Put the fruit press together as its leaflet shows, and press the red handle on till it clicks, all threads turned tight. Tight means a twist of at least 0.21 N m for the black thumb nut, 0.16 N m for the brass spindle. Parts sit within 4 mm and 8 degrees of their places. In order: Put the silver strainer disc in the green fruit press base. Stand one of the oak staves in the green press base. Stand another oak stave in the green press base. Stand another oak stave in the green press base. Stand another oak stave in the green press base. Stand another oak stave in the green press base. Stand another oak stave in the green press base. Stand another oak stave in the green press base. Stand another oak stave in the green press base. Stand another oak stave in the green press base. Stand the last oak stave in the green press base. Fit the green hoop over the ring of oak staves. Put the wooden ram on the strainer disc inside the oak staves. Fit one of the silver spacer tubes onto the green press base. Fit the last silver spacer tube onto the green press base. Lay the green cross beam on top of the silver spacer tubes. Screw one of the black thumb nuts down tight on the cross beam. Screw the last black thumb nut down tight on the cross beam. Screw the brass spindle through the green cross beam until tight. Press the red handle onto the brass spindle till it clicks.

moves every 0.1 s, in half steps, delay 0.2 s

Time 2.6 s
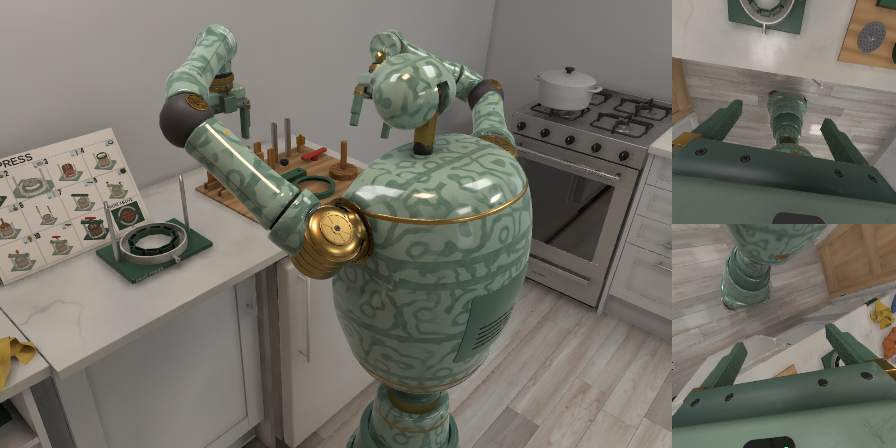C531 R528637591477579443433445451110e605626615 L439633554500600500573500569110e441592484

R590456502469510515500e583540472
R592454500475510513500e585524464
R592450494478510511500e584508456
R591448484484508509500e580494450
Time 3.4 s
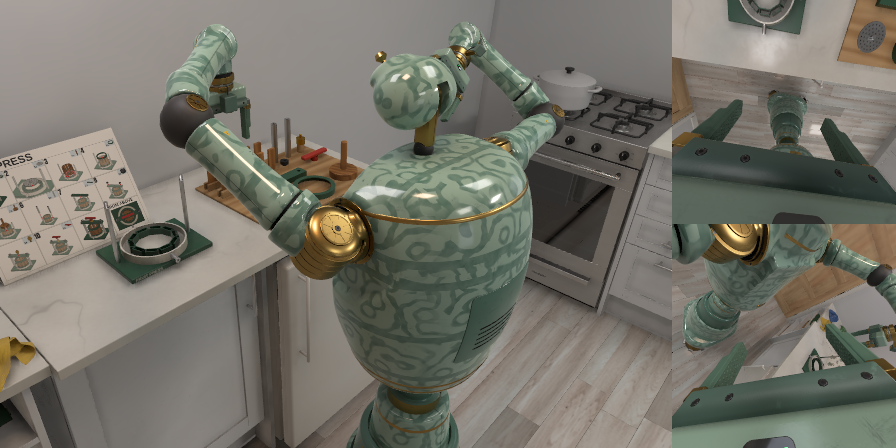C531 R567614586454552428440422482110e640630598 L439633554500600500573500569110e441592484

R538450446504494492500e530438459 Le500502500
R524454445506492490500e528420453
R515450435507488488500
R507458436505486488500
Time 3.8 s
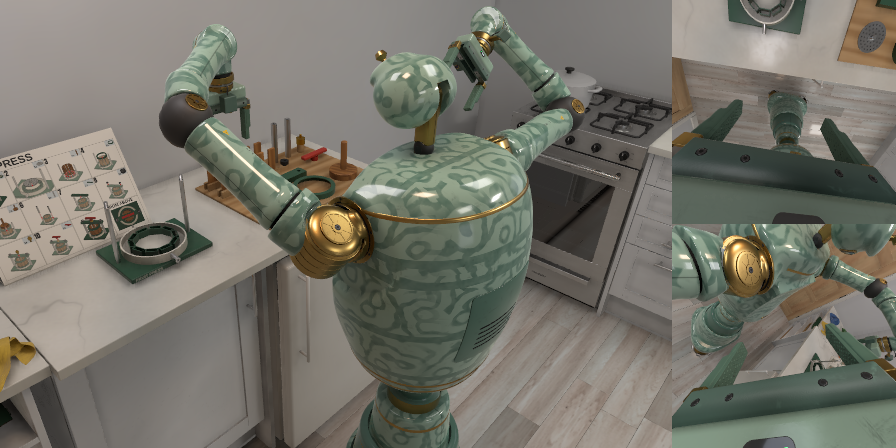C531 R575604575460557428436426477110e647620590 L440633555500600500573500569110e441592484

R504470448504488490500e495450482
R500478460504490490500e492462490
R499484470502492492500e492468492
R499488476500494494500e494476492
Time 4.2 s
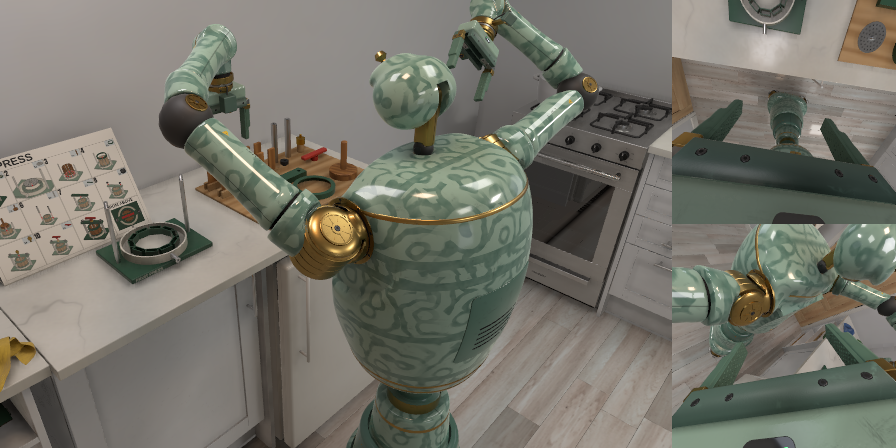C531 R575598565471562427433432469110e646606585 L439633554500600500573500569110e441592484

R499490482500496496500e496486496
R500494490
hold
hold
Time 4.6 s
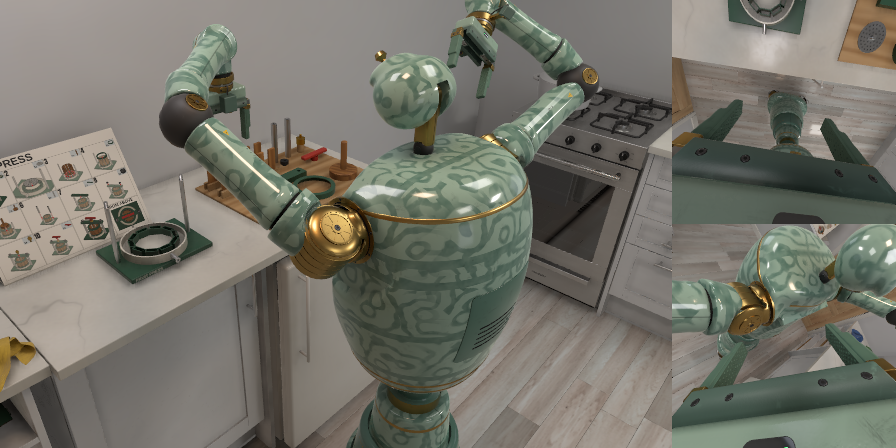C531 R574596561475564427432435466110e645602583 L439633554500600500573500569110e441592484

hold
hold
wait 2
R504498498500498502500
R510492492498498504500
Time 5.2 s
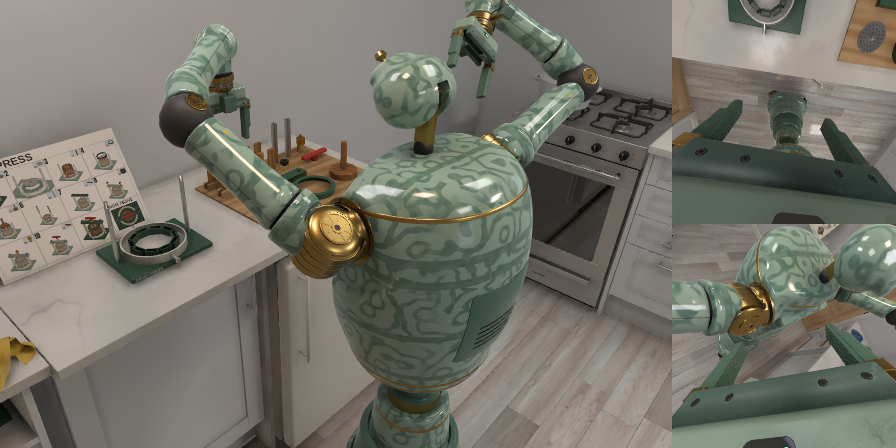C531 R574596561475563427432435467110e645602583 L439633554500600500573500569110e441592484

R519486485496498508500
R531480479495494514500
R543474470495492518500e507552520
R556472463493488522500
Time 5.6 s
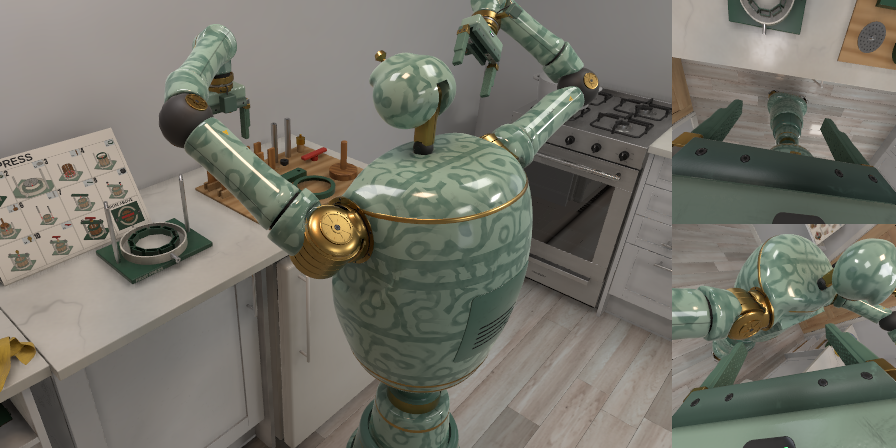C531 R580592557472559424439428466110e647607585 L439633554500600500573500569110e441592484

R572476459491482524500
R590482456493478524500
R604494457495472524500
R614510463497466524500
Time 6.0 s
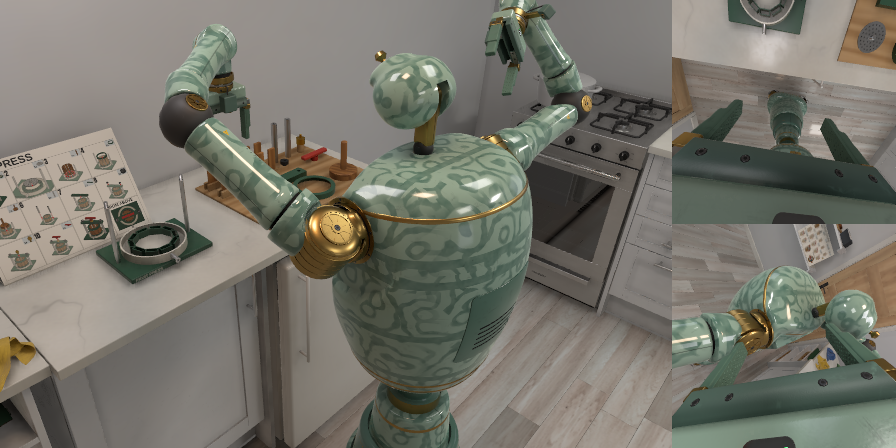C531 R597588548472550418459417463110e646623592 L439633554500600500573500569110e441592484

R623528471503462524500e435570559
R625548483509458520500e417558562
R622568499515456517500e401540560
R613584519523454515500e392520555
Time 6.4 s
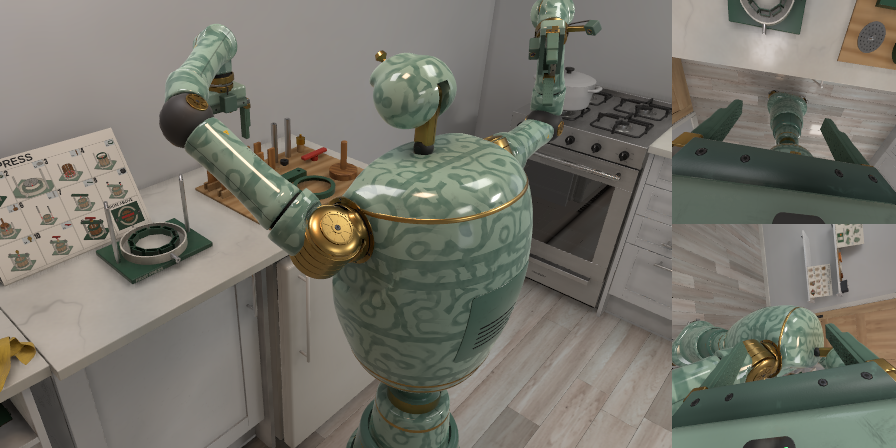C531 R620593543486548414482413454110e632638604 L439633554500600500573500569110e441592484

R598594538530456511500e382498549
R576600555536458510500e374478542
R555598570540462510500e375458529
R534590583542468508500e381448517
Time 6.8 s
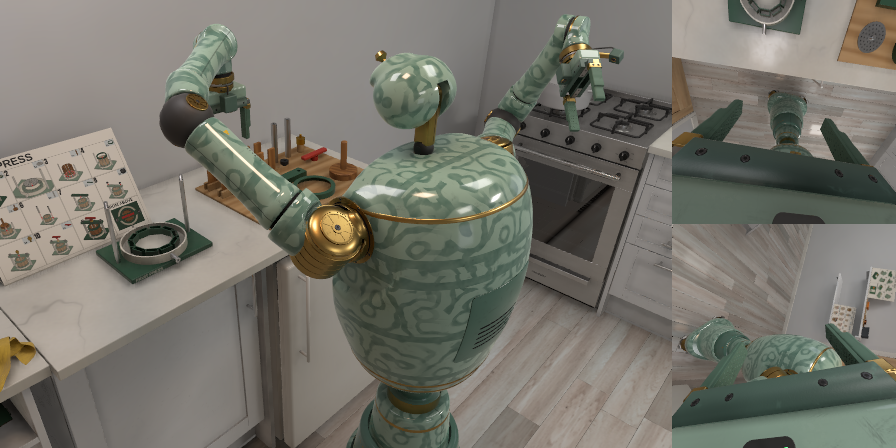C531 R642614550506565424509424436110e607638615 L439633554500600500573500569110e441592484

R514578589544472508500e392438505
R498564588544476508500e402432494
R486550583540482508500e415432486
R479534575536486508500e431438481
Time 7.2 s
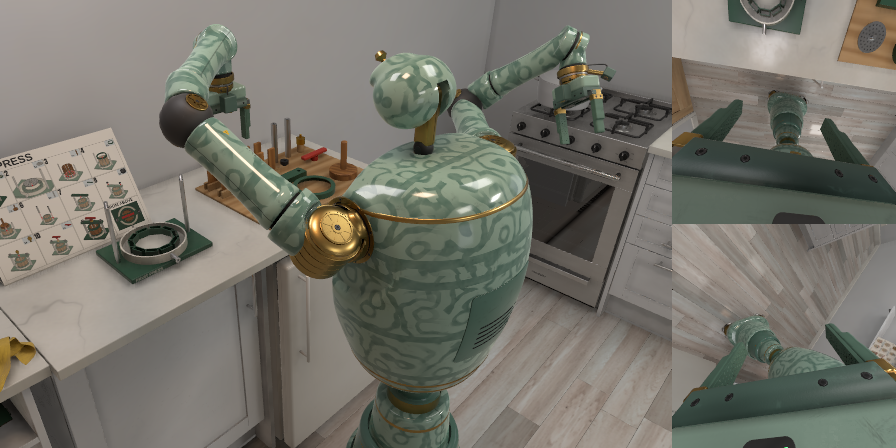C531 R646631568514586451529449419110e583626617 L439633554500600500573500569110e441592484

R479522563530490507500e443450480
R480514547524492505500e461460482
R485506533516494505500e473468485
R493502518510498504500
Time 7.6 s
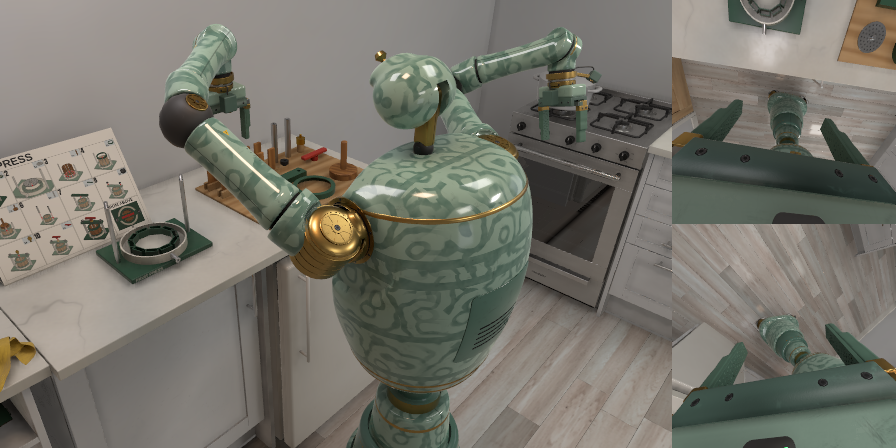C531 R641637583513596474539471413110e571615613 L439633554500600500573500569110e441592484

hold
R500500500
hold
hold
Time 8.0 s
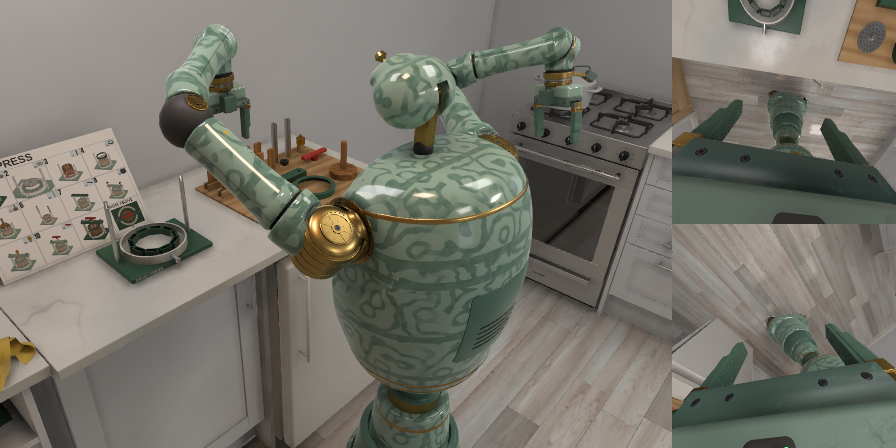C531 R641638585512597477540474412110e569612612 L439633554500600500573500569110e441592484

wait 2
B500499502
B499498506
B499496511
B499493517
B498491524
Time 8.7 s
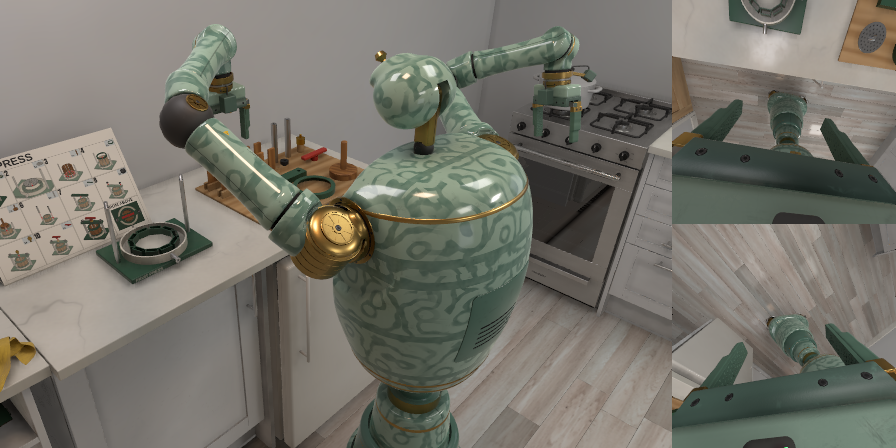C531 R640638587512597477541474413110e568612612 L439633553500600500571500570110e442592482

B497489530
B497487535
B497485540
B497483545
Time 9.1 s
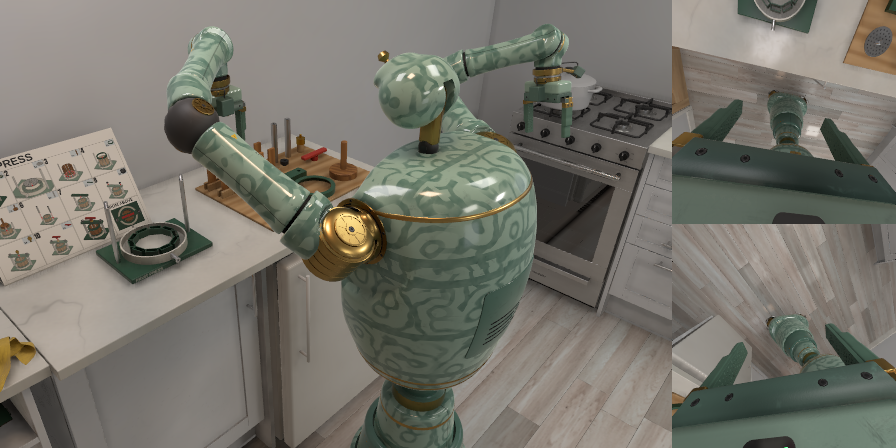C531 R635638597514597478549474417110e561612616 L438633545500600500565500576110e447592475

B497481550
B496479555
B495478559
B495476563
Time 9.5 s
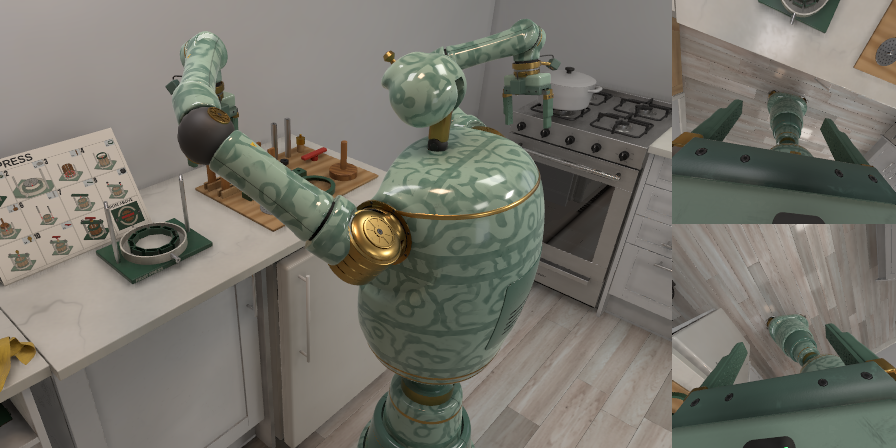C531 R624638613517597481561474425110e548612620 L437633532500600500553500585110e458592464

B496474567
B496473571
B495472574
B495471576
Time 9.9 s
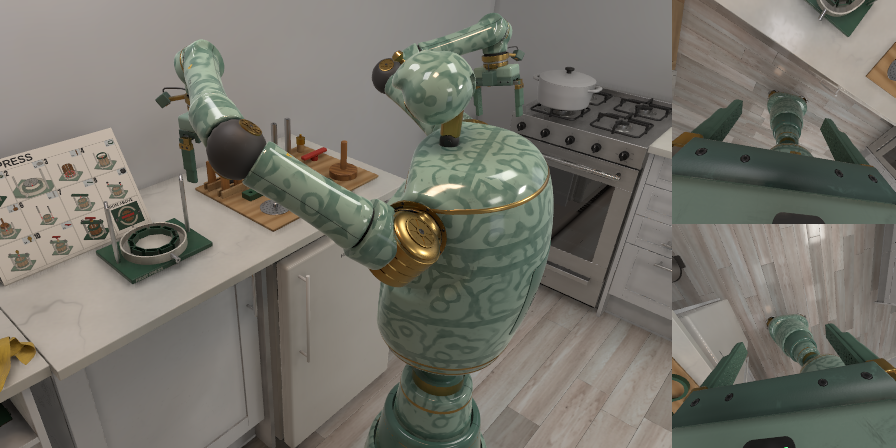C531 R607638632521597485575474439110e531612623 L441633514500600500534500594110e474592451

B495470579
B495470581
B495469582
B495468583
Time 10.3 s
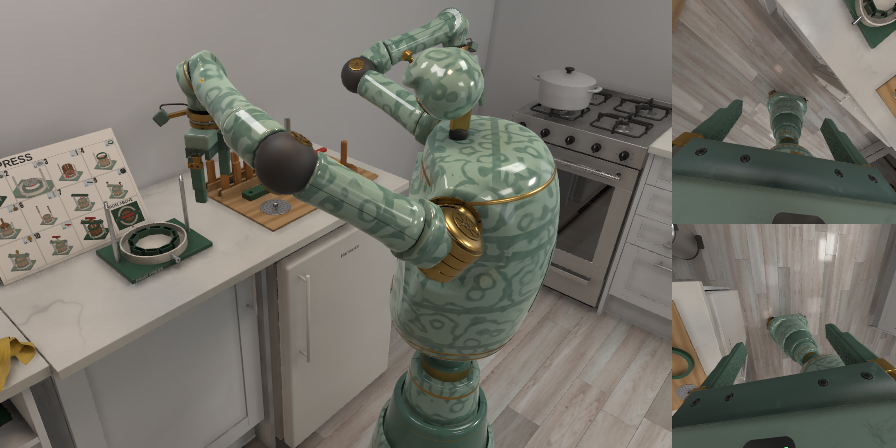C531 R581638648524597490587474459110e509612622 L449633494500600500510500599110e496592441

B495468584
B495469584
B495469583
B494468583
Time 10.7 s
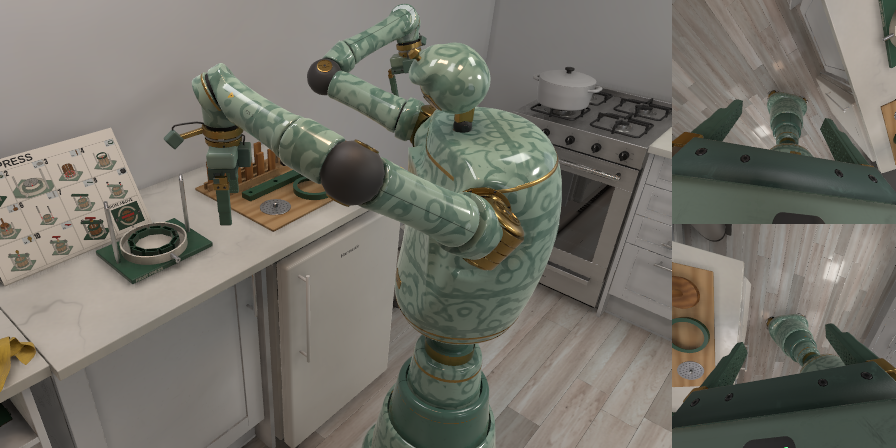C531 R551638659526597497595474483110e488612615 L462633475500600500484500599110e521592437

B494469582
B495469581
B495470579
B495471576
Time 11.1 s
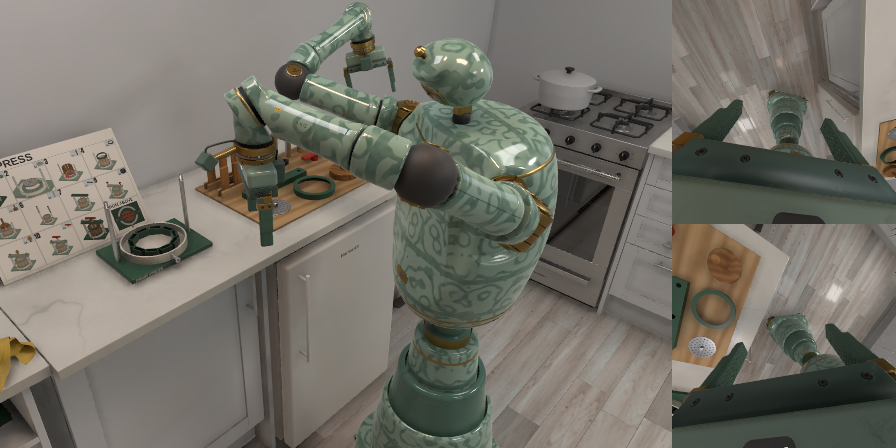C531 R523638661526597502596474504110e470612603 L477633463500600500463500593110e547592439

B495472574
B496473571
B496474567
B495476564
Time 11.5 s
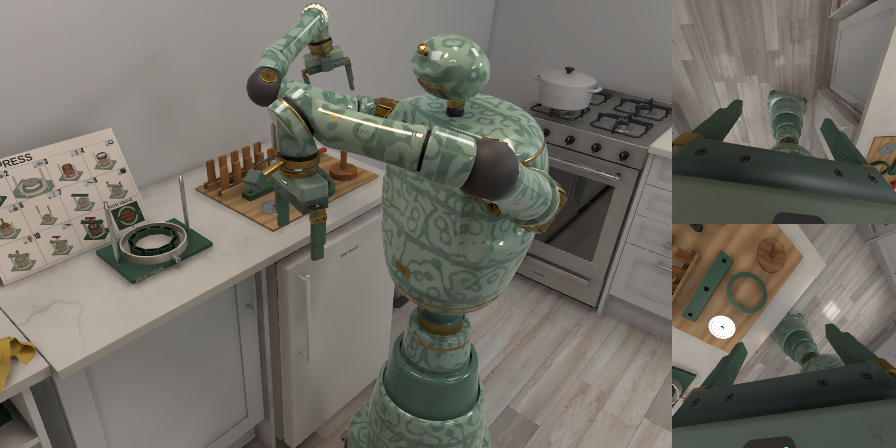C531 R494638657525597508593474527110e456612588 L496633453500600500442500582110e568592446

B496478560
B496479555
B496481550
B497483546
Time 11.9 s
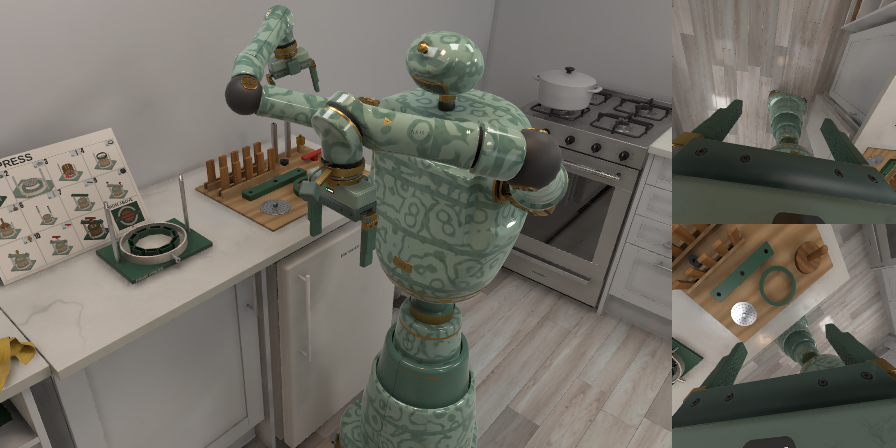C531 R469638648522597514585474546110e448612574 L514633449500600500426500568110e584592456

B497484541
B497486535
B498489530
B498491524
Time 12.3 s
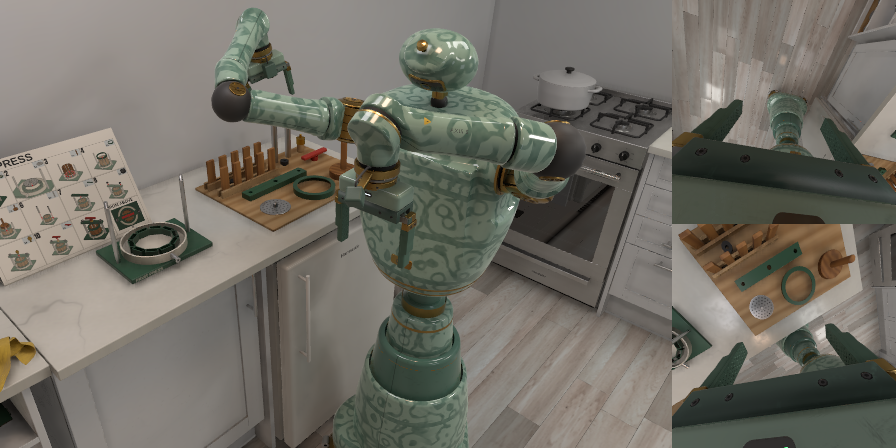C531 R455638640520597516578474556110e443612564 L525633448500600500418500558110e594592464

B498493518
B499496513
B500498507
hold
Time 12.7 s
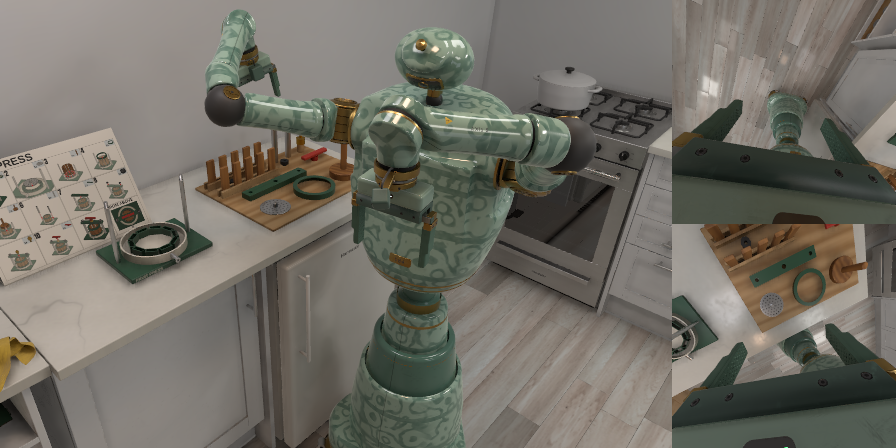C531 R449638635519597517575474561110e442612559 L530633448500600500415500553110e598592468

hold
hold
hold
R504516502498500502460
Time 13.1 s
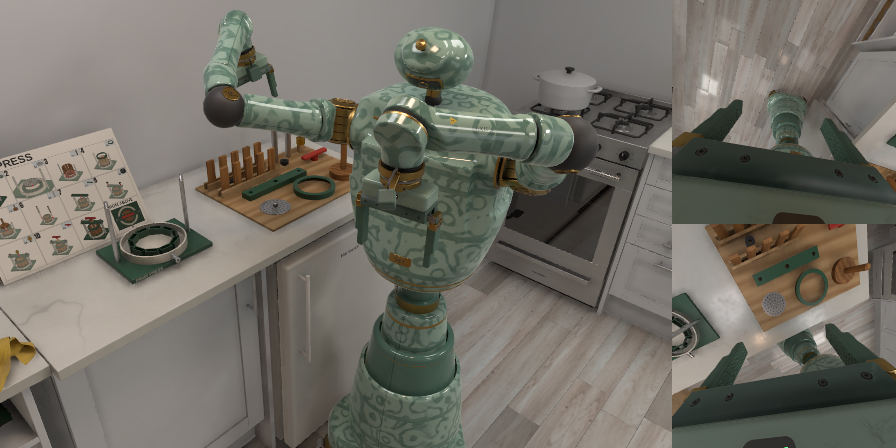C531 R449638635519597517575474561110e442612558 L531633448500600500415500552110e599592468

R508536504496502504460
R510560508496504506460
R512582507494506508460
R516592509492506510467
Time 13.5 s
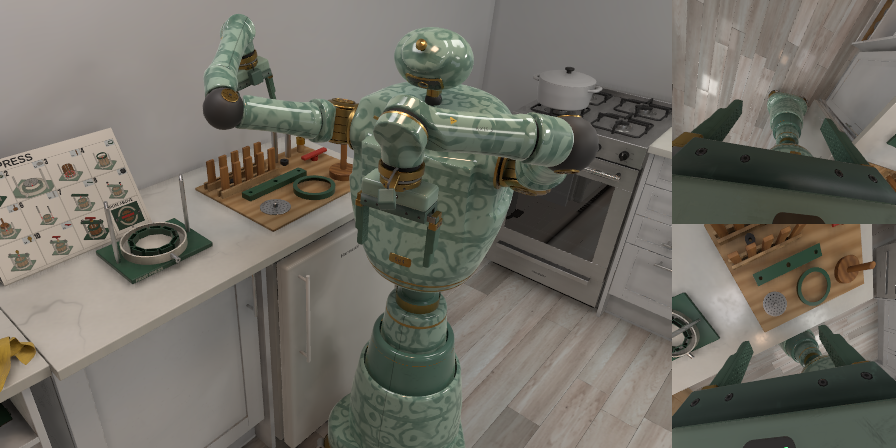C531 R450643635517597515576477561068e440617559 L531633448500600500415500552110e598592468

R518594509492506510500
R518594509492504510500e483554523
R516592507492504510500e485556523
R514592507492506508500
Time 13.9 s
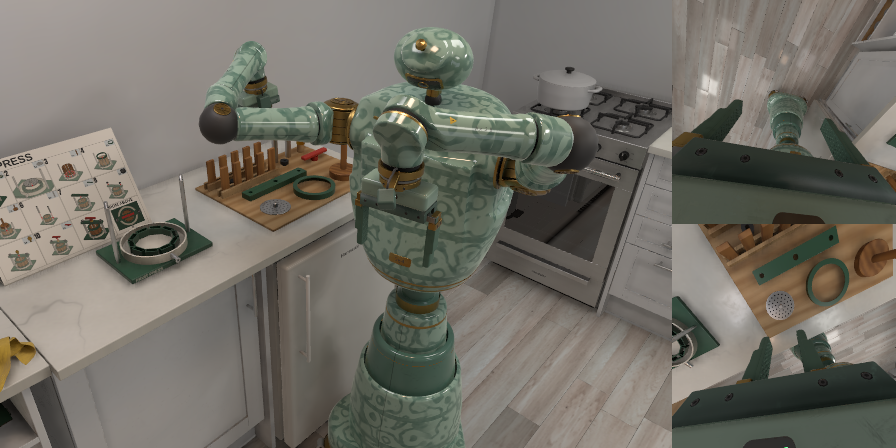C531 R454667637510599508580487559035e436628563 L531633448500600500415500552110e598592468

R514594507494506508500
R512594507494504508500
R510594506496502506500
R508592504498502504500
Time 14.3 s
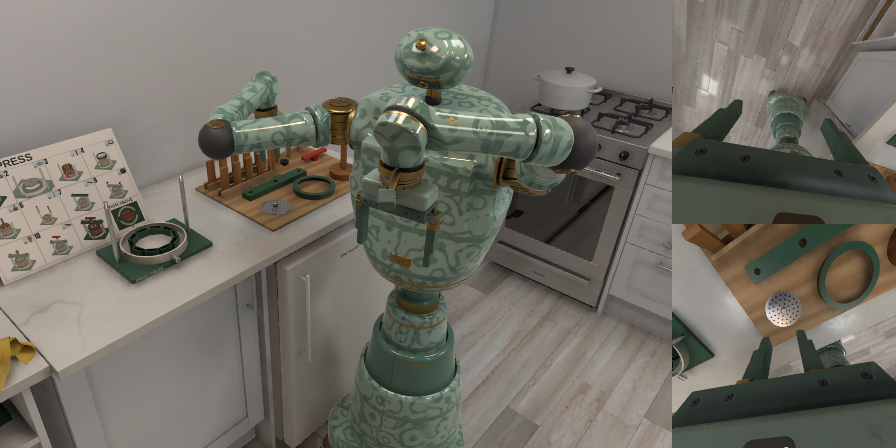C531 R456686639504600503583495556035e434640569 L531633448500600500415500552110e599592468

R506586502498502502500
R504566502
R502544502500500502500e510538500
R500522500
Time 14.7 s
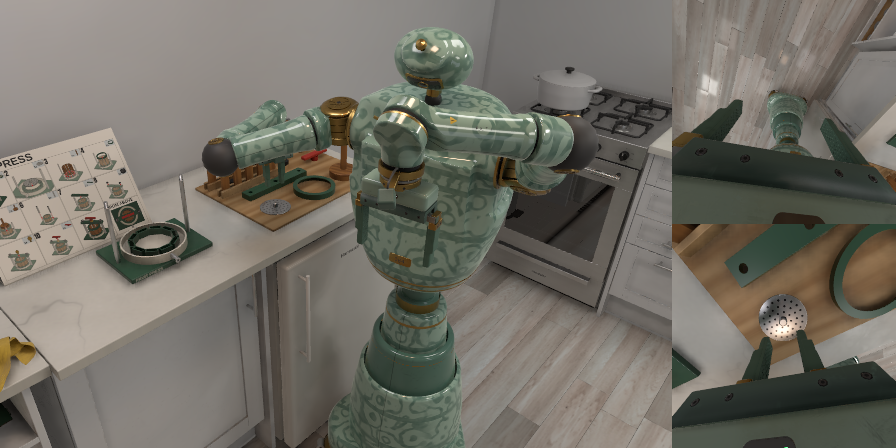C531 R458706639502600500584498555035e435652570 L531633448500600500415500552110e598592468

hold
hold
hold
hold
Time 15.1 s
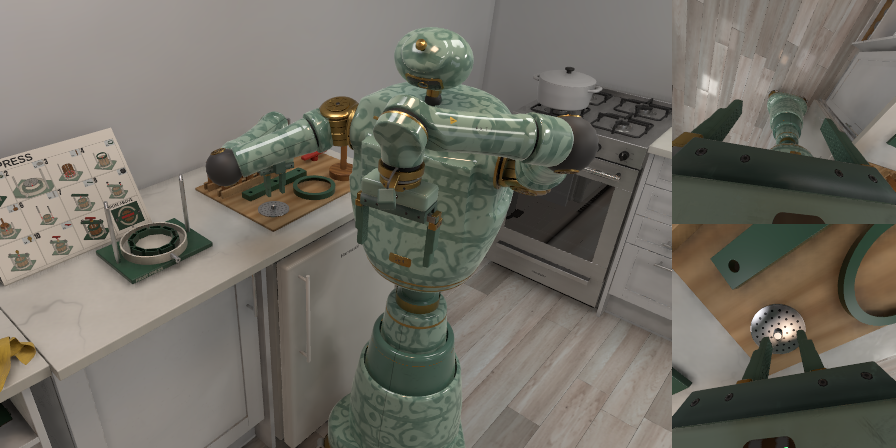C531 R458710639501600501584499555035e436655570 L531633448500600500415500552110e598592468

hold
B502501495
B506505482
B510508470
B510509468
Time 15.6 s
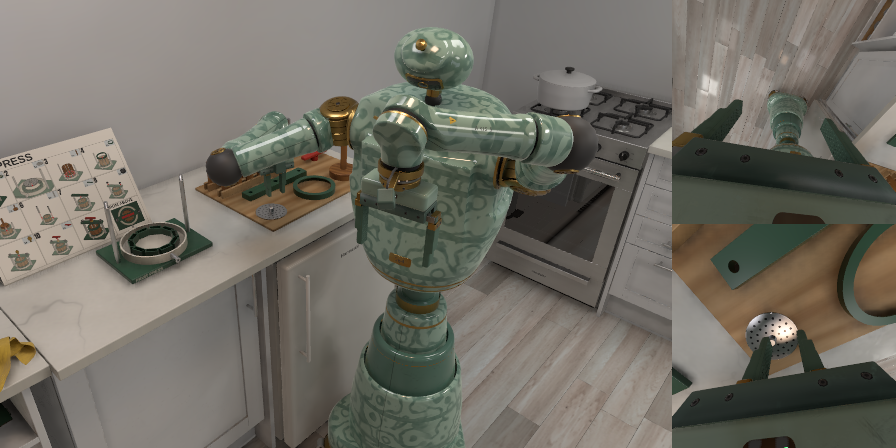C531 R459710640501600500584499554035e436655571 L529633448500600500415500553110e596592466

B507506478
hold
hold
hold
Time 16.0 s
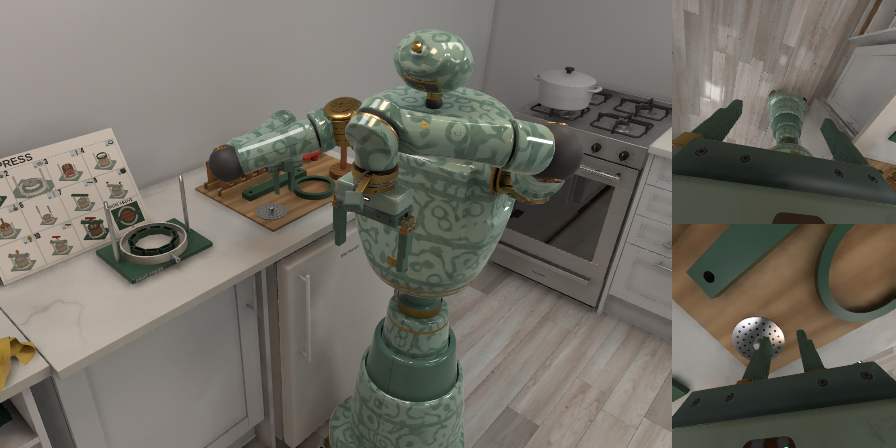C531 R465710643501600501588499547035e437655576 L520633446500600500420500560110e589592460

hold
hold
hold
hold
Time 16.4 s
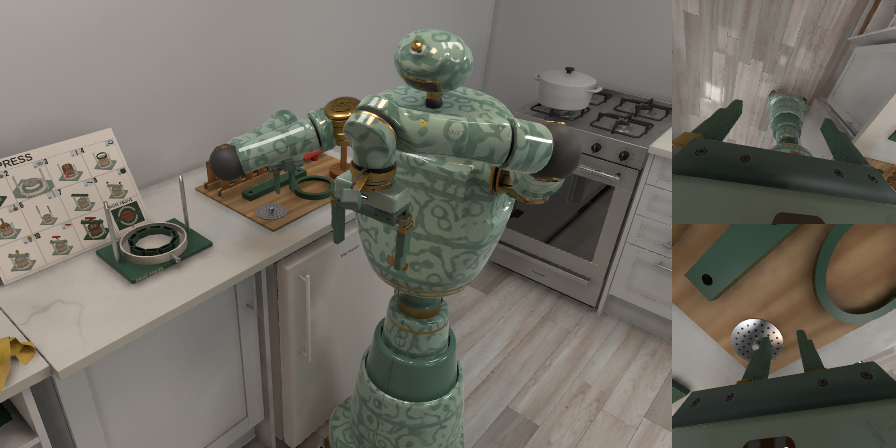C531 R465710643501600501588499547035e437655576 L520633446500600500420500560110e589592460

R489494488500506500500
R479488473500512500500
R466486457500518500500
R458488450500522502500
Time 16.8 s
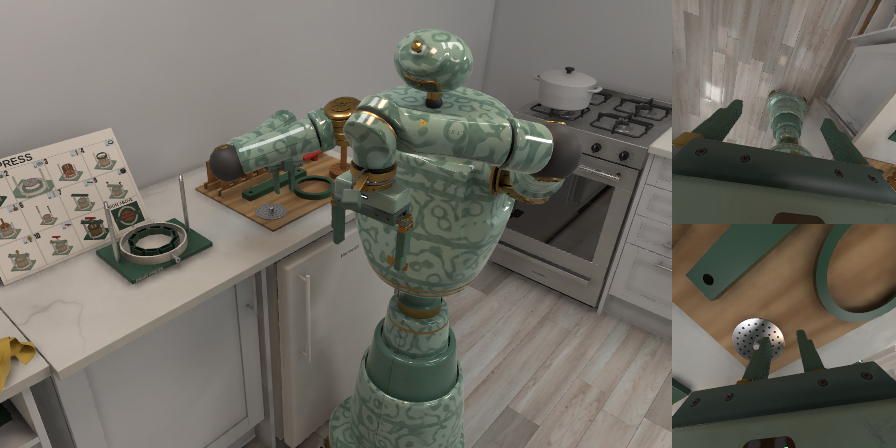C531 R463709641501600501590499543035e438655572 L520633446500600500420500560110e589592460

R468502461498516502500
R483518481498508500500
R494516494
hold
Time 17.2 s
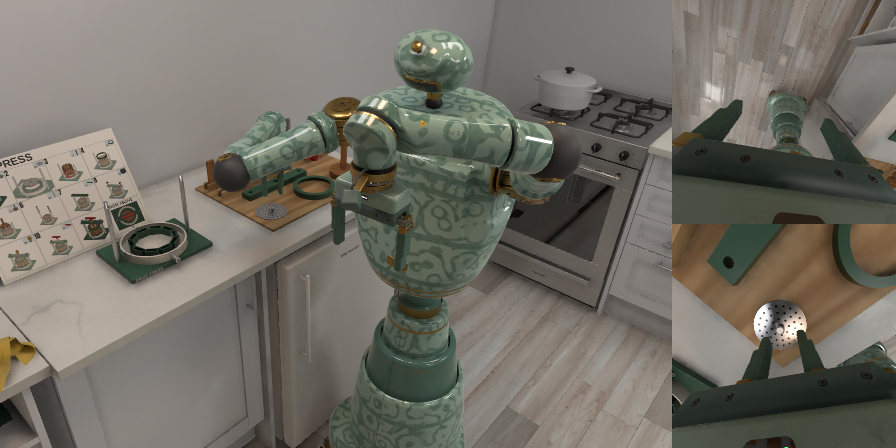C531 R456709633501600501595499532035e443657561 L520633446500600500420500560110e589592460

hold
hold
R500500500500502500500
R500502500
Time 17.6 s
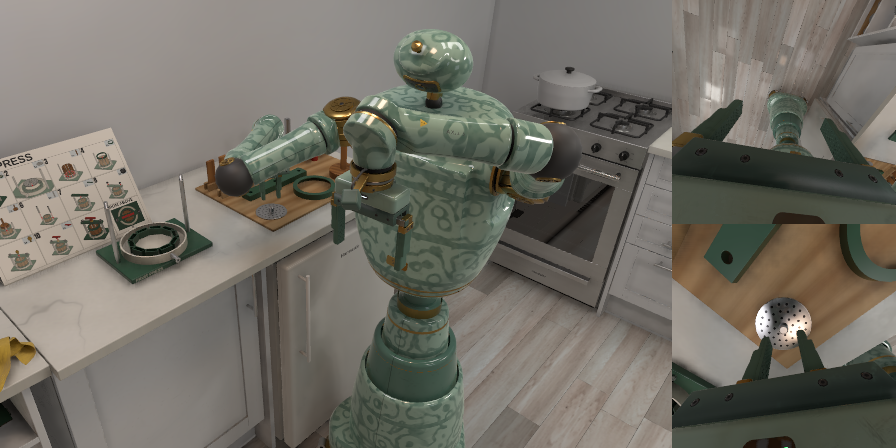C531 R455710632501600500595499532035e444657561 L520633446500600500420500560110e589592460

R500512500
R500522500
R500534502
R500542502
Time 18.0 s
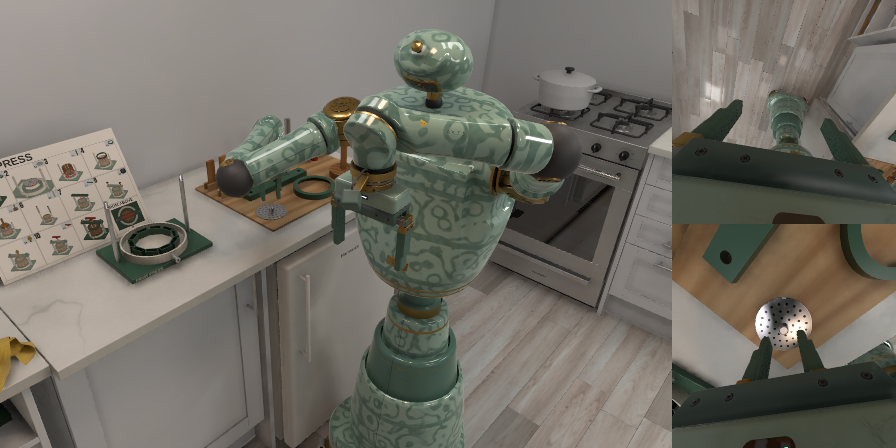C531 R455712632501600500595499531035e445659560 L520633446500600500420500560110e589592460

R500536500
R502526500
R502514500
hold
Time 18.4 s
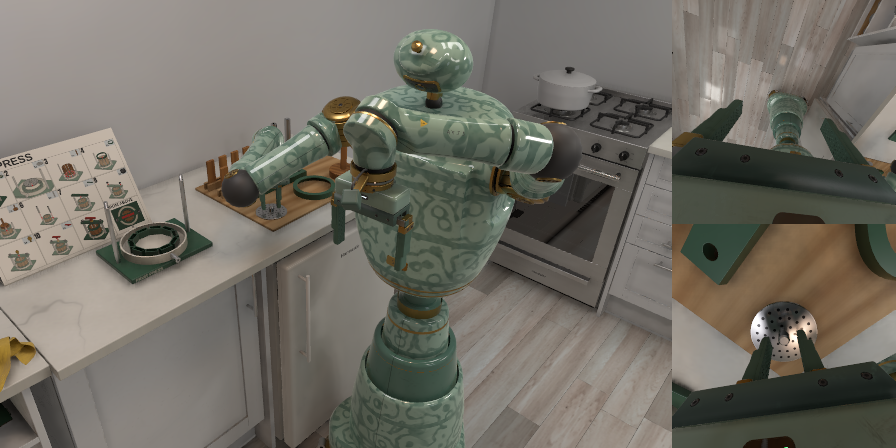C531 R455721632501600500595499531035e448666560 L520633446500600500420500560110e589592460

hold
R500500502500500500465
hold
hold
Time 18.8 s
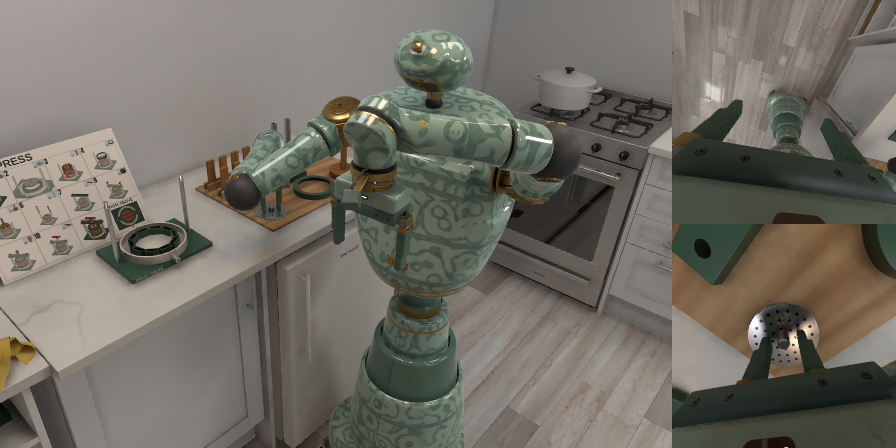C531 R455722632501600500595499531035e448667560 L520633446500600500420500560110e589592460

hold
hold
hold
R502480500
R500458496
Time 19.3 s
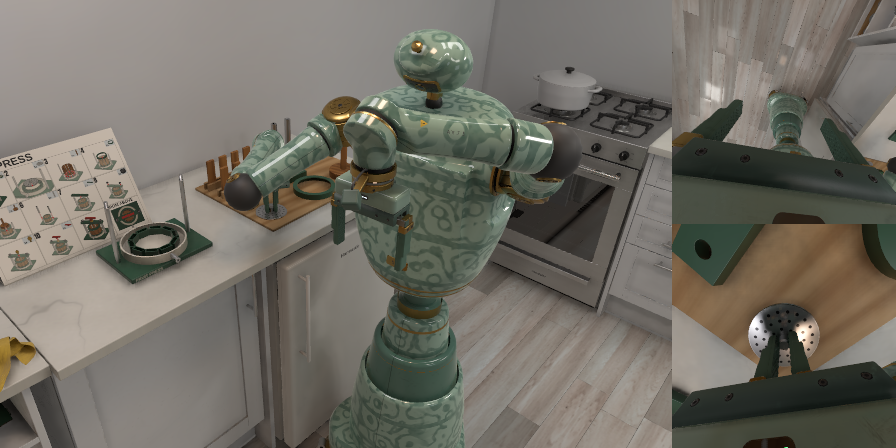C531 R455721632501600500595499531015e448667560 L520633446500600500420500560110e589592460

R487440475
R476432451
R467448427
R460470412
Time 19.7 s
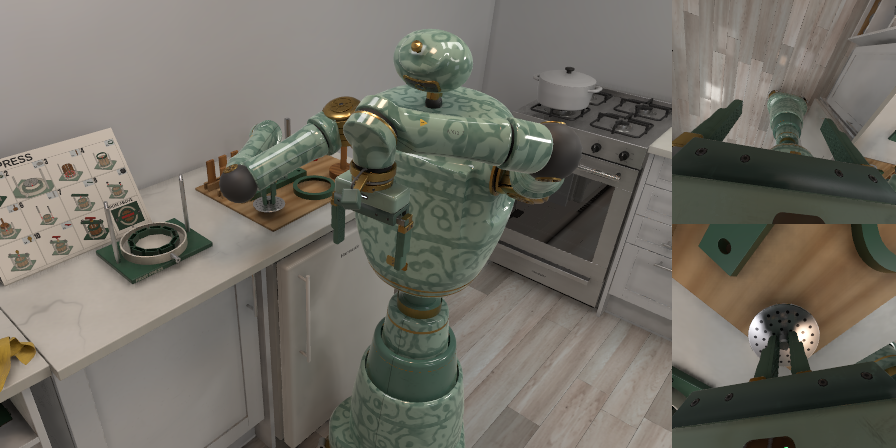C531 R452708625501600501595499531015e447657554 L520633446500600500420500560110e589592460

R452484408
R448488408
R444490410
R436492415
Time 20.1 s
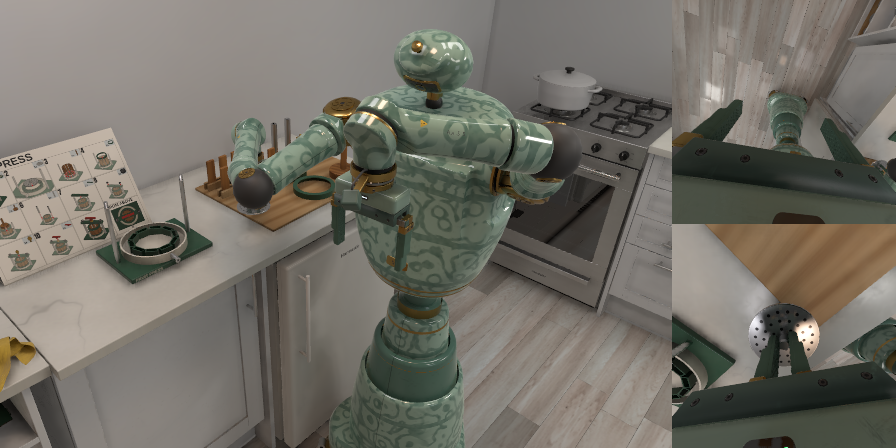C531 R441705605501600501595498531015e462654537 L520633446500600500420500560110e589592460

R429492423
R421490431
R413490442
R408492452
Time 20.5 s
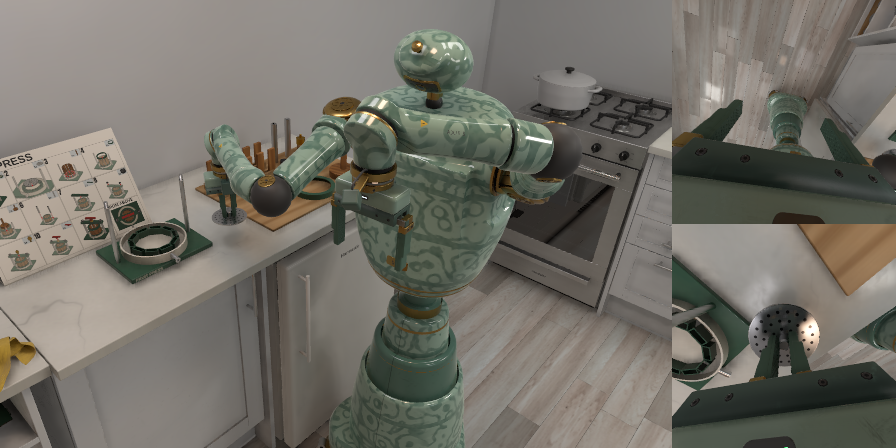C531 R424703588501600501595498531015e470654532 L520633446500600500420500560110e589592460

R400492464
R397492476
R395492485
R395498489
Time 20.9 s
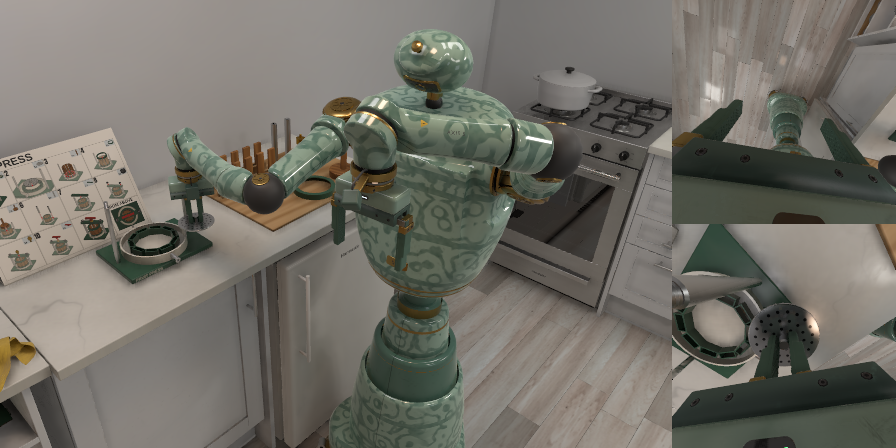C531 R402702581502600501595498531015e462654537 L520633446500600500420500560110e589592460

R401516490
R416534492
R446542496
R476540501
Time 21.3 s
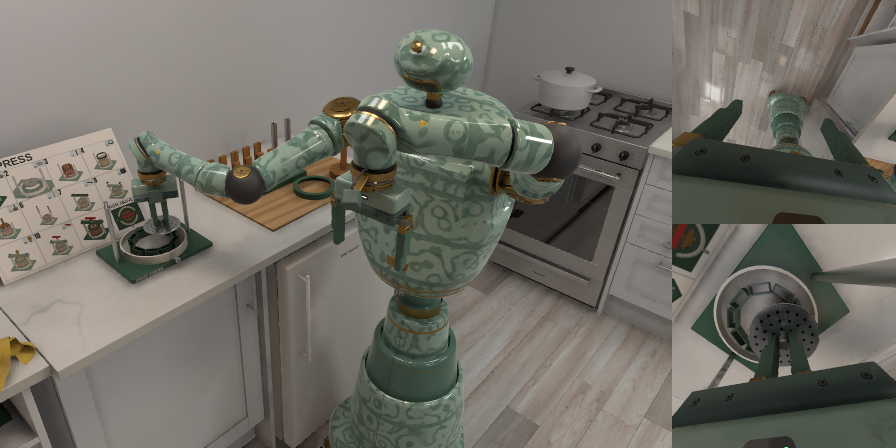C531 R383707578502600502595498531015e450656550 L520633446500600500420500560110e589592460

R494524502
hold
hold
hold
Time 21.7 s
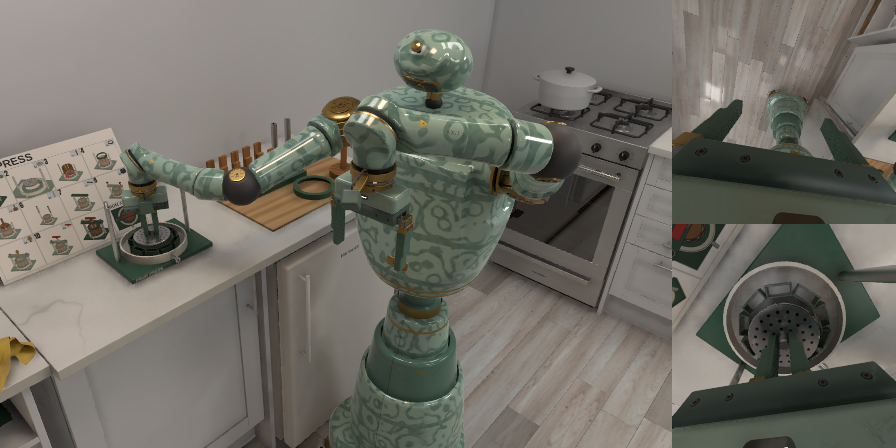C531 R381711578501600501595499531015e449660554 L520633446500600500420500560110e589592460

hold
hold
hold
R502498502
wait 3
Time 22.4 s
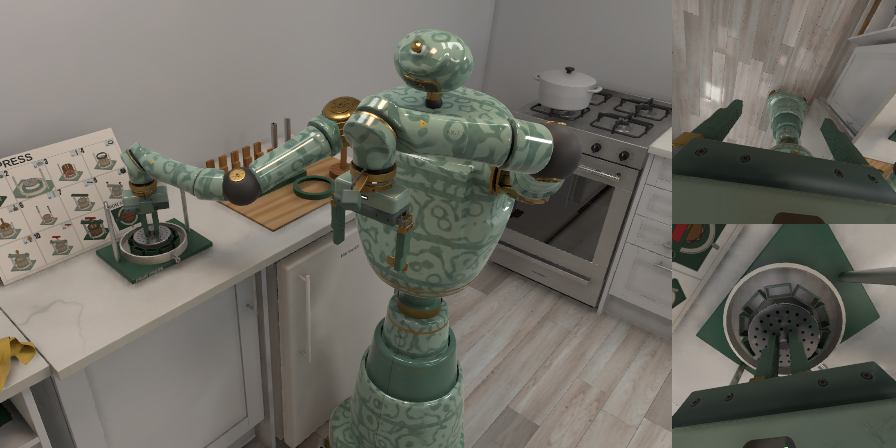C531 R381711579501600501595499531015e449660554 L520633446500600500420500560110e589592460

R500502502
R500508504
R502518504
R502526502
R502528502
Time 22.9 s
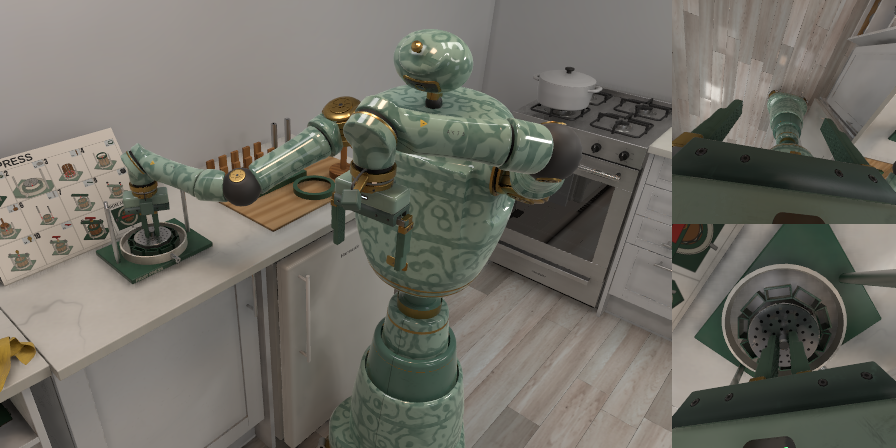C531 R381714579501600501595499531015e449661554 L520633446500600500420500560110e589592460

R500526502
R502516502
hold
hold
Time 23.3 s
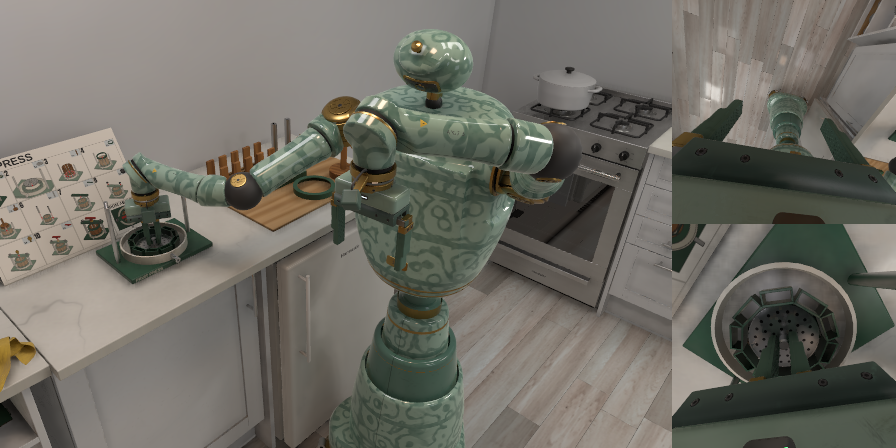C531 R381719579500600501595499531015e450664556 L520633446500600500420500560110e589592460

R500502500
R500504500500500500521
hold
hold
hold
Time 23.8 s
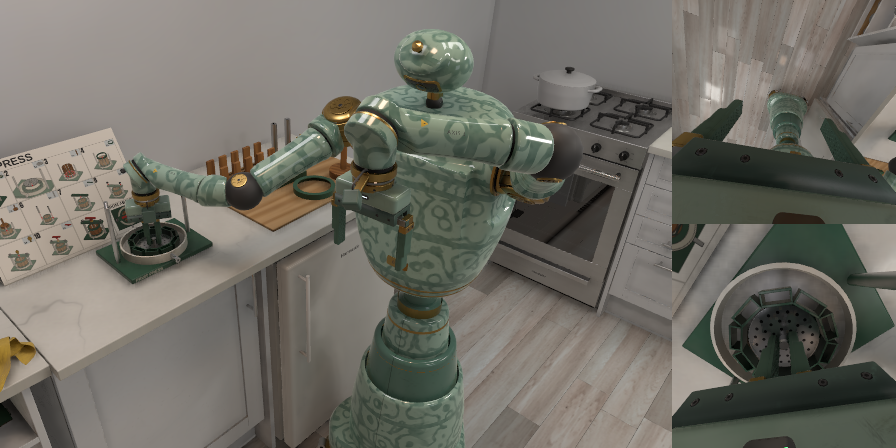C531 R381719579500600501595499531036e450664556 L520633446500600500420500560110e589592460

R500500500
R500484500
R500460502
R502428510500502500500
R503408522500504500496
